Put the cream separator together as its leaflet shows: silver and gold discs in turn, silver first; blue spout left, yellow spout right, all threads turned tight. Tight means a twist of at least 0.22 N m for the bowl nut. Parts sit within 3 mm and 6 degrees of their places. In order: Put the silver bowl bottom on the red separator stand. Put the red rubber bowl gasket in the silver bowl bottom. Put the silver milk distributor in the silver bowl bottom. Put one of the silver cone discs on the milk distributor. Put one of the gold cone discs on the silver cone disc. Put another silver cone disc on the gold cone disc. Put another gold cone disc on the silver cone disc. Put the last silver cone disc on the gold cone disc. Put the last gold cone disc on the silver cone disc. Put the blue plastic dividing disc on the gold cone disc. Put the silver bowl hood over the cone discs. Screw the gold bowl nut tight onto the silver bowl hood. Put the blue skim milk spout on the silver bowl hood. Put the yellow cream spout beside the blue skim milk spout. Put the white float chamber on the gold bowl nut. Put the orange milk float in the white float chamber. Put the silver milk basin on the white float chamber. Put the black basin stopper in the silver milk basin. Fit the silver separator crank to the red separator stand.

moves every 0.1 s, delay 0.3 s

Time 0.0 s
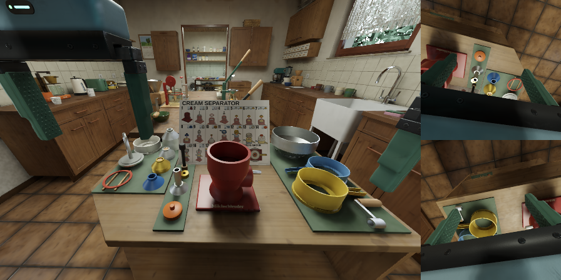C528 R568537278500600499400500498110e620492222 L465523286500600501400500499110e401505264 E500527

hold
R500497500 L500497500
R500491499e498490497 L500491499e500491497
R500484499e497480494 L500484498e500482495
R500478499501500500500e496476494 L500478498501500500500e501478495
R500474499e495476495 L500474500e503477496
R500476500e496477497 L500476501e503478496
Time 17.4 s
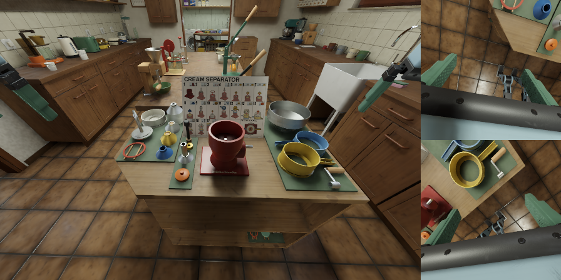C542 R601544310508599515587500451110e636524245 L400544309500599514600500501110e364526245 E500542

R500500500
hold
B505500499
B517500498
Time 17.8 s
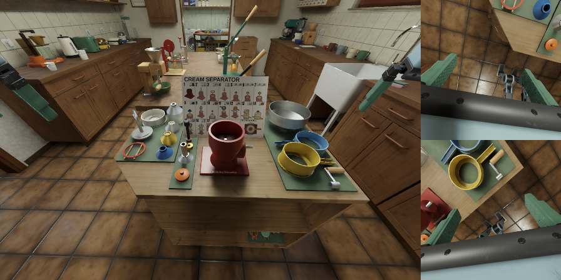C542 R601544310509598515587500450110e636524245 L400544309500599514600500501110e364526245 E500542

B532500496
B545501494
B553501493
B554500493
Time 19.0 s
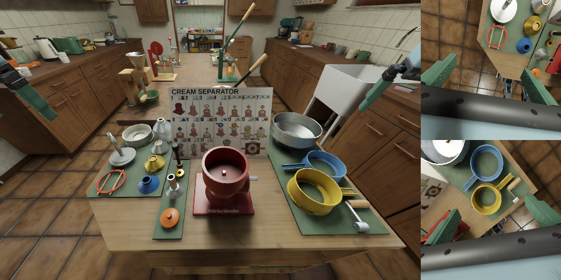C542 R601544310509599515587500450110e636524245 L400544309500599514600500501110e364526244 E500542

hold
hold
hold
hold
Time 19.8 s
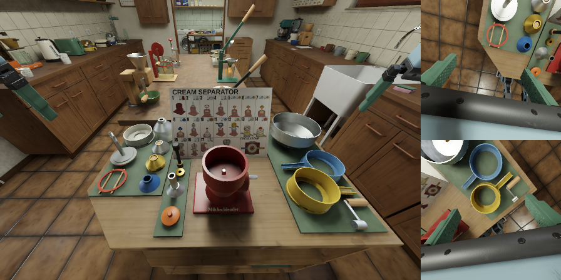C542 R601544310509598515587500450110e636524245 L400544309500599514600500501110e364526244 E500542

R533527520 L509512547
R530537517 L508521547
R524543513500500500460 L507529543501500500460
R518547510500500500460 L506537536501500500460e514507520
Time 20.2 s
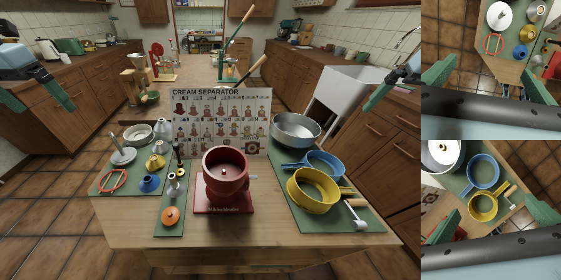C542 R613551317509599515587500450110e637528245 L403547325500599513600500501110e371524256 E500542

R514548509501500500460e505513494 L505542530501499501460
R512550507501500499460 L504545523501499500460
R510550505500500500460 L503544518501500500467
R507551504500500500468 L501534510
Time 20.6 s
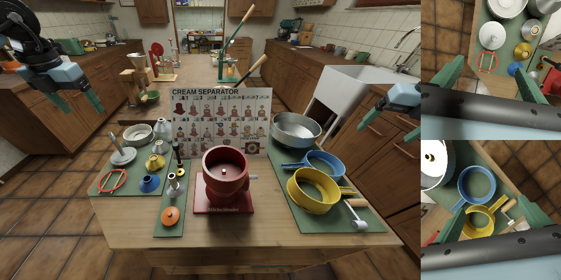C542 R622571322508599515587500450075e640535243 L406562341500599513600500501074e378527265 E500542

R505548503 L501521504
R503539501 L500513501
R502529500 L500509501
R501519501 L500505500
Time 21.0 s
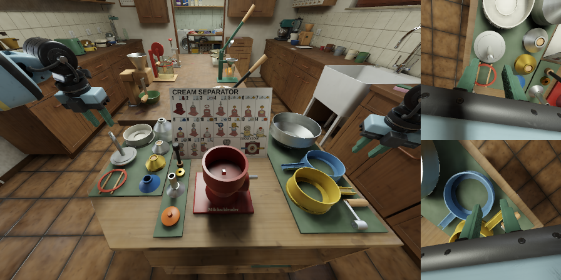C542 R625593324509599515587500450028e641541242 L407577347500599514600500501041e379533268 E500542

R500513500
R500509500
R500507500
hold
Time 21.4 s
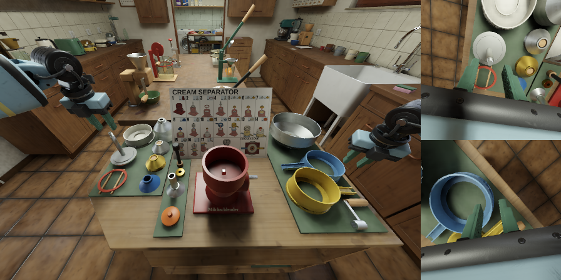C542 R626603324509599515587500450028e641544242 L407579347500599514600500501041e379535268 E500542

R500501500
hold
hold
L499509500
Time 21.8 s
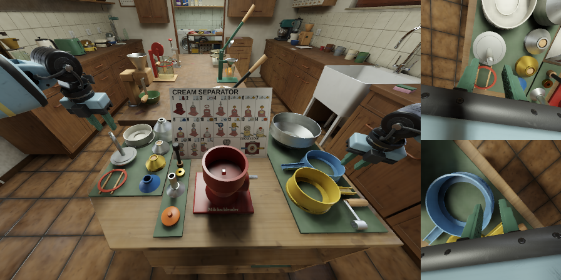C542 R626605324509598515587500450028e641544242 L407579347500599514600500501041e379535268 E500542

L499518501500500499500
L499523501
L500523500
L501522499
L501520499
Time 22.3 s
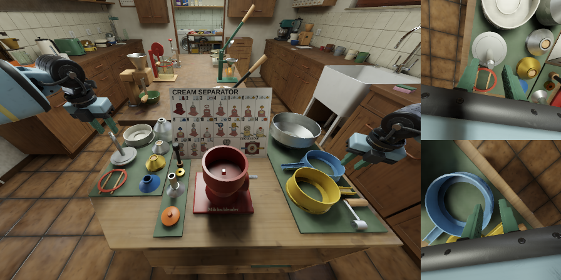C542 R626605324509598515587500450028e641544242 L407586347501599514600499501041e378537268 E500542

L500515500
L500510500
L500504500
L500501500
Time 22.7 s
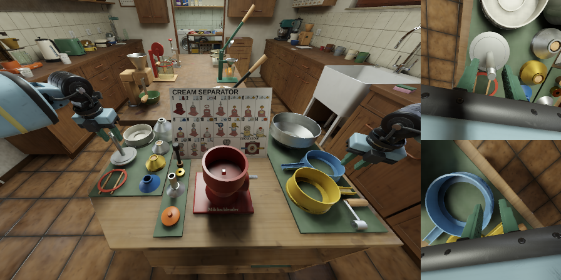C542 R626605324509598515587500450028e641544242 L407594347501599514600499501041e378541268 E500542

L500500500500500500460
hold
hold
hold
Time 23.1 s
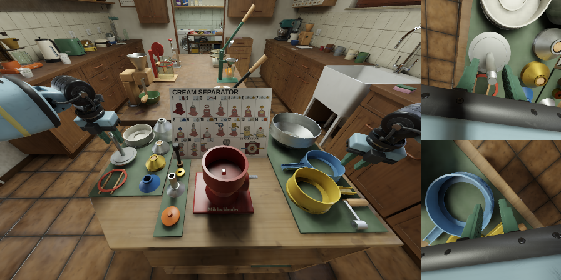C542 R626605324509598515587500450028e641544242 L407596347501599514600499501034e378541268 E500542

hold
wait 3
L501487500
L503474499
L510461498501500500500
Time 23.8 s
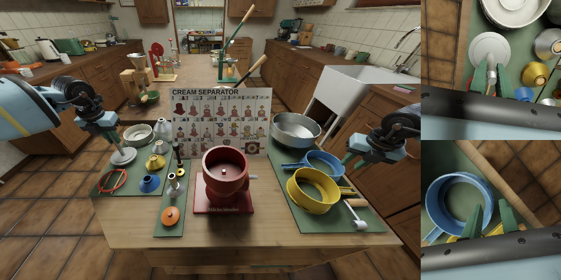C542 R626605324509598515587500450028e641544242 L407596347501599514600499501016e378541268 E500542

L518456494e505480501
L527457490e507479503
Re500498500 L533464488e508481503
L539473485
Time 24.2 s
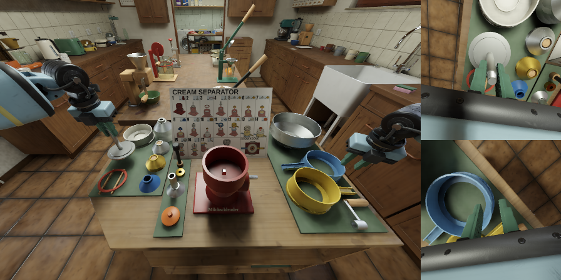C542 R626605325509598515587500450028e641544242 L411581346500599514600499501016e379536269 E500542

L543475485
L545482484
L546483484
L546485483
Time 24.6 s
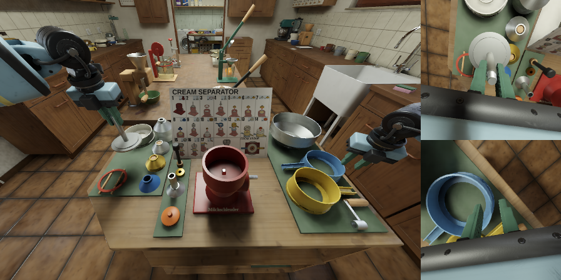C542 R626605324509598515587500450028e641543242 L428568339501599514600499501016e383528271 E500542

L546485483
L546484483500500501500e524484511
L546485483e526482510
L546485483
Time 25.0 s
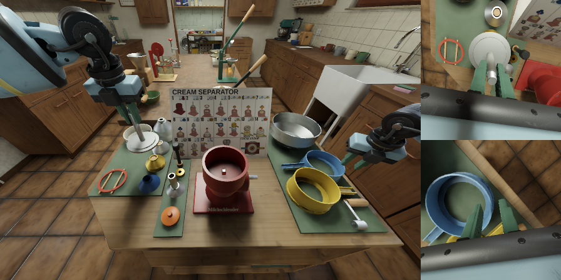C542 R626605324509598515587500450028e641543242 L448561332501599514600499501016e391524275 E500542

L546485484
L546484484
L546485483
L546485483
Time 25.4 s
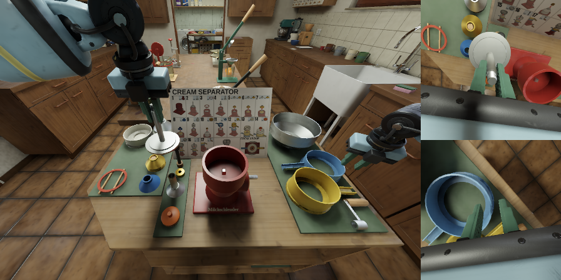C542 R626605324509598515587500450028e641543242 L468555325500599514600500501016e403517280 E500542

L546485483
L546488483
L546493483
L543504484
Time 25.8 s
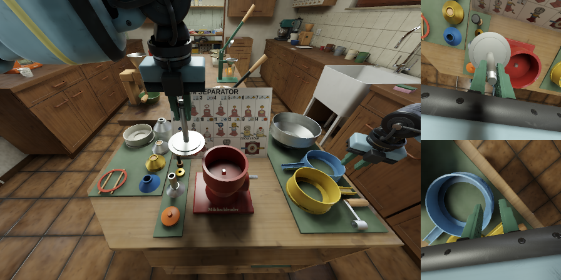C542 R626605324509598515587500450028e641543242 L489548317500599514600500501016e419511283 E500542

L538514486e530499502
L524519491
L510517496
L502513499
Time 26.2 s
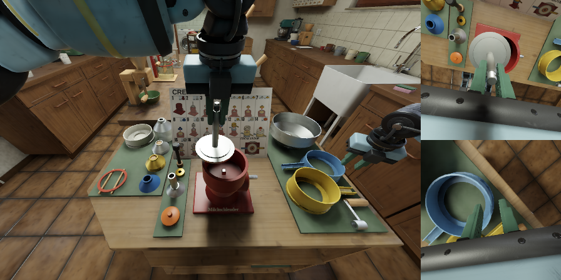C542 R626605324509598515587500450028e641543242 L508550310500599514600500501016e434509285 E500542

L500508500
L500503500
hold
L500499500
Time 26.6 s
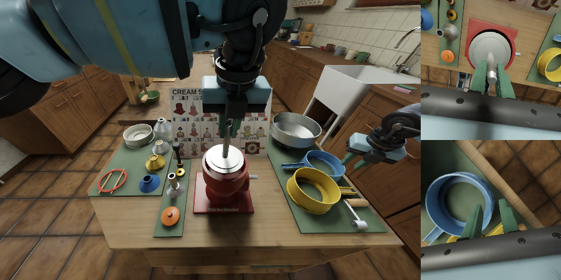C542 R626605324509598515587500450028e641543242 L511556309500599514600500501016e436512286 E500542

hold
L500500500
L501504500500501500500
L502509499
L502512499
L501512500
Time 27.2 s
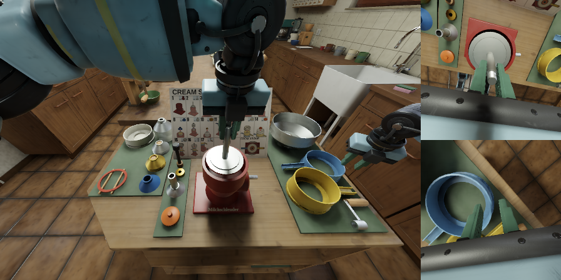C542 R626605324509598515587500450028e641543242 L511558310500599514600500501016e436512286 E500542

L500511500
L500510500
L500509500500501501500
L500507499
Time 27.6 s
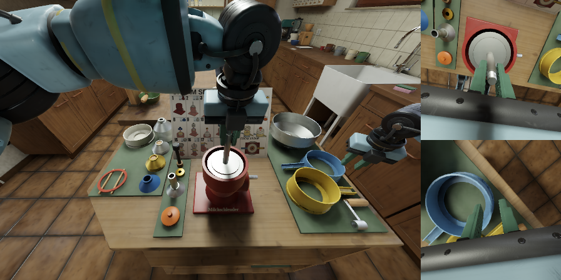C542 R626605324509598515587500450028e641543242 L511563309500599514600500500016e436515287 E500542

L500503499500500500500
hold
hold
L500503500
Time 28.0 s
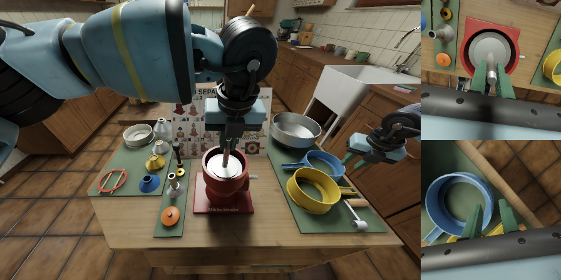C542 R626605324509598515587500450028e641543242 L511566309500599514600500499016e436516288 E500542

L500506500
L500506500
L500504500
L500502500
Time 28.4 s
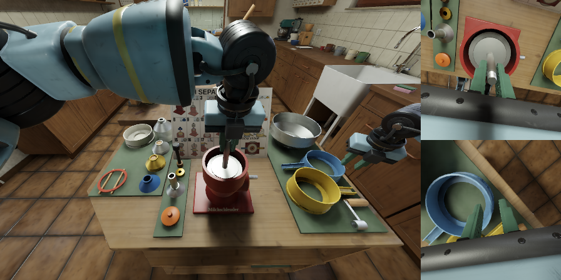C542 R626605324509598515587500450028e641543242 L511568309500599514600500500016e436517288 E500542

hold
hold
L500503500500500500524
hold
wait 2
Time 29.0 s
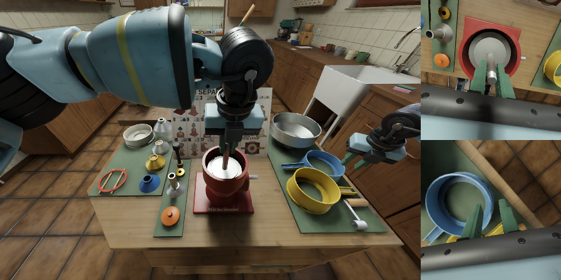C542 R626605324509598515587500450028e641543242 L511569310500599514600500500016e436518289 E500542

hold
hold
L500496500
L500490500501500500500
L500479500
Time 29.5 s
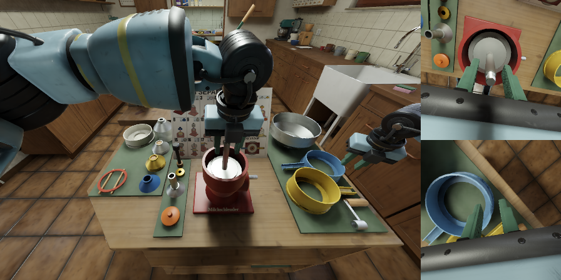C542 R626605324509598515587500450028e641543242 L511570310500599514600500500040e436518289 E500542

L500468500502500500500
L498459501503500500500
L495452501503500500500
L486456503503500500500
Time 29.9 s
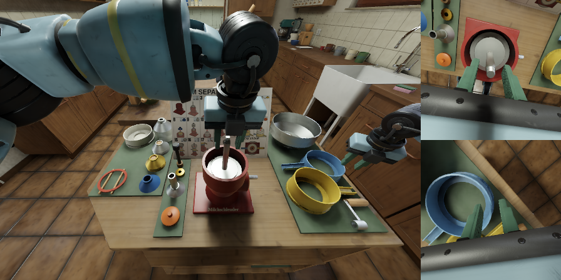C542 R626605324509598515587500450028e641543242 L511561310500599516600500500040e436514287 E500542

L473468504503500500500
L461487505503499500500
L455507505504499500500e456503495
L454521505504500500500e453510495
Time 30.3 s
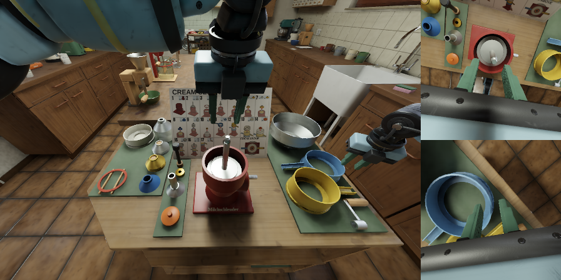C542 R626605324509598515587500450028e641543242 L505543311500598520600500500040e431506283 E500542

L456527504503500500500e455514494
L457529504503500500500
L457529505503500500500
L456529505503500501500
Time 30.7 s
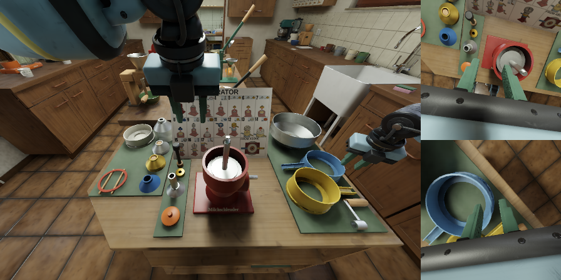C542 R626605324509598515587500450028e641543242 L485550313500597526600500500040e412510280 E500542

L457529505503500501500
L457529504503500500516
L457529504503500500500
L456529504503499500500e464520476
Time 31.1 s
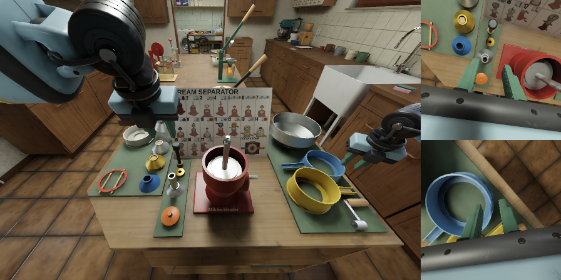C542 R626605324509598515587500450028e641543242 L466563315500595531600500500040e393519275 E500542

L457529505503499500500
L457529505503500500500
L457530504504500500500
L457529504504500500500
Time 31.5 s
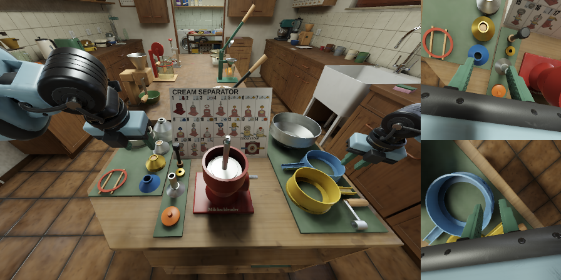C542 R626605324509598515587500450028e641543242 L447576317500593536600500501056e377529265 E500542

L457529504503500500500
L458530504503500500500e480516469
L460532505504500500500e484514470
L464534504504500500500
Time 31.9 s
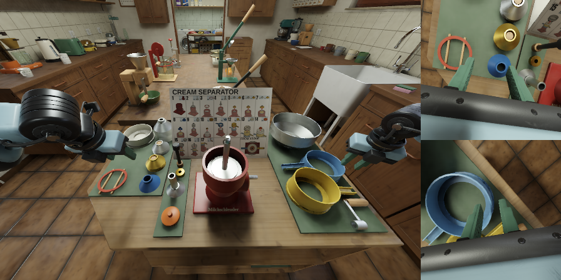C542 R626605324509598515587500450028e641543242 L428589319500591540600500501056e366539252 E500542

L468535503503499500500
L477531502503499500500
L488522501
L494515500
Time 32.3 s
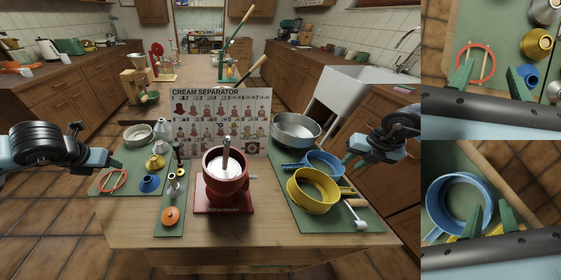C542 R626605324509598515587500450028e641543242 L412604321500589545600500501056e360545240 E500542

L498510501
L499507500
hold
L500500500
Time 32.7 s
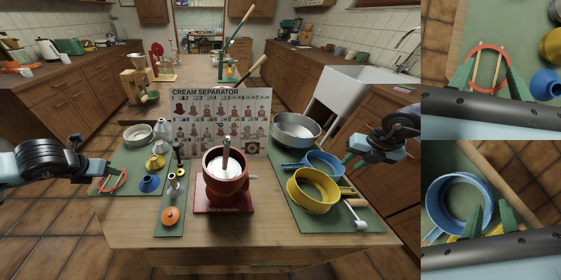C542 R626605324509598515587500450028e641543242 L408611321499589547600500501056e359548238 E500542

hold
hold
L500508500
L500516500
L500516500
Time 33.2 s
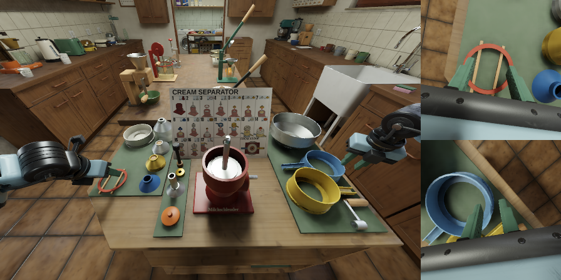C542 R626605324509598515587500450028e641543242 L408612321499588547600500501056e359548238 E500542

L500510500501501500500
L500505500
L500502500500500500512
L500500500
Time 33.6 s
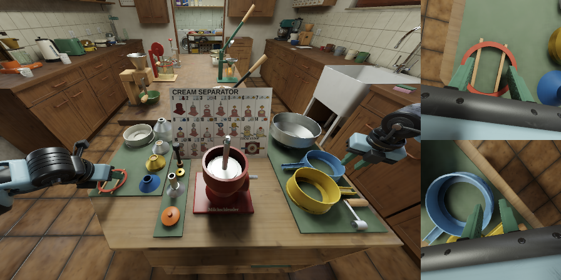C542 R626605324509598515587500450028e641543242 L408618321500588547600500501056e359549239 E500542

hold
hold
hold
hold
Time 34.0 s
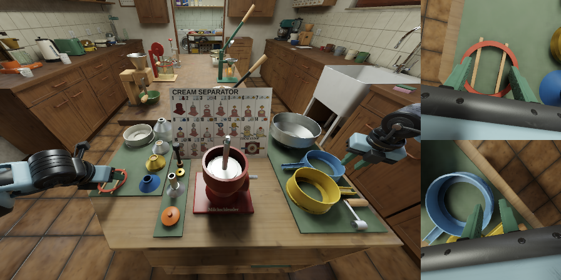C542 R626605324509598515587500450028e641543242 L408618321500588547600500501064e359550239 E500542

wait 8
L501493500
L503485500
L507473500e500490501
L514464499
L523460498
L531460497
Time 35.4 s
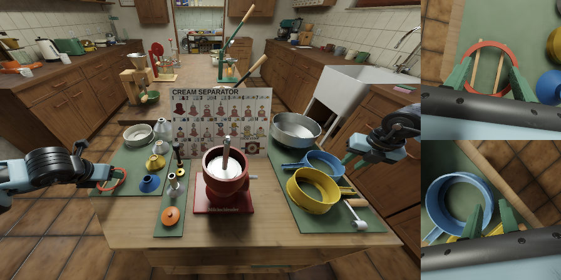C542 R626605324509598515587500450028e641543242 L409614321500588547600500501064e359547239 E500542

L537462497
L541466496e515482529
L543469496e519480531
L543470496e522479531
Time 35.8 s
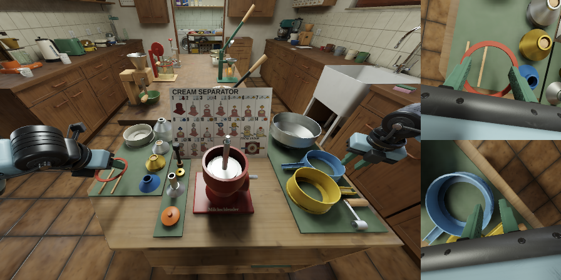C542 R626605324509598515587500450028e641543242 L420596320500588547600500501064e362542246 E500542

L544471496
L544470496
L544469496
L544470496
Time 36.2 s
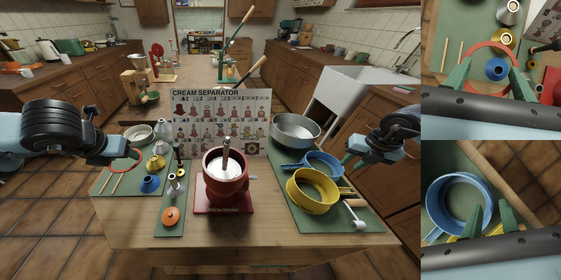C542 R626605324509599515587500450028e641544242 L439583318500588547600500501064e372533260 E500542

L544471496e537474524
L544471496500500501500
L544470496
L544470496
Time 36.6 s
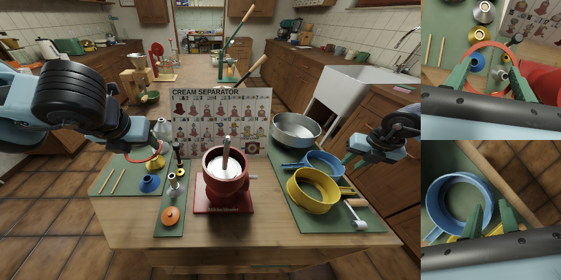C542 R626605324509598515587500450028e641543242 L458569316500588547600500501065e386523272 E500542

L544470496
L544470496e542476508
L545471496
L545474495
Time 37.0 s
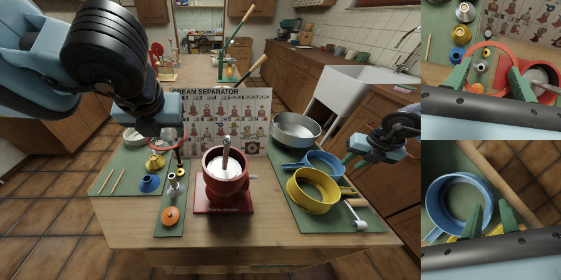C542 R626605324509598515587500450028e641543242 L478556314499588547600501501065e405513279 E500542

L546485495
L545498496
L534519497
L521539498
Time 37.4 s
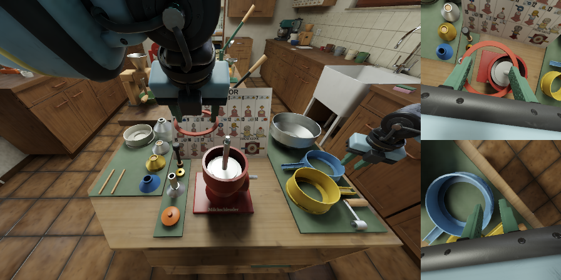C542 R626605324509598515587500450028e641543242 L498544312499589546600501501065e425505281 E500542

L510550499501501499500e508519510
L503551500e503519509
L500547499
L500540499
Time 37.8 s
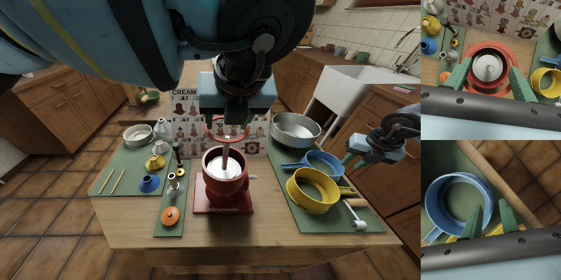C542 R626605324509598515587500450028e641543242 L511555311499589546600501501065e435510285 E500542

L500531500
L500522500
L500515500
L500509500
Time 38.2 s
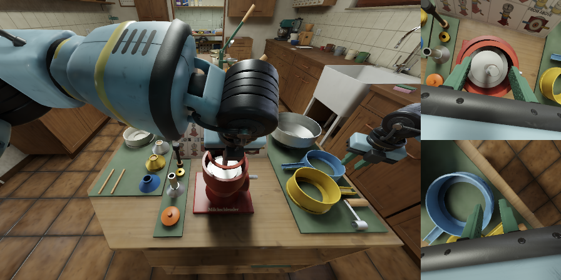C542 R626605324509598515587500450028e641543242 L511574311500588547600500500065e435518288 E500542

L500505500
hold
hold
hold
